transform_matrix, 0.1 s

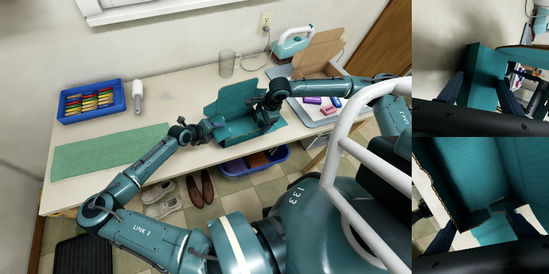R 476 -107 62, 15 0 -99, 98 -11 15, 86. L 489 95 64, 31 -73 -61, 3 -64 77, 59. Base. Camera 74 258 705, 52 -15 -84, -31 -95 -2
right matrix: 0.108 0.983 0.146 0.476 0.994 -0.109 -0.002 -0.107 0.014 0.146 -0.989 0.062; gripper: 0.086
left matrix: 0.952 0.026 0.306 0.489 0.252 -0.637 -0.728 0.095 0.176 0.770 -0.613 0.064; gripper: 0.059
base: 0.000 0.000 0.000

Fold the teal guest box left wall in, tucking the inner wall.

right matrix: 0.107 0.989 0.099 0.474 0.994 -0.107 -0.004 -0.108 0.007 0.099 -0.995 0.049; gripper: 0.085
left matrix: 0.952 0.030 0.303 0.491 0.239 -0.690 -0.683 0.079 0.189 0.723 -0.664 0.069
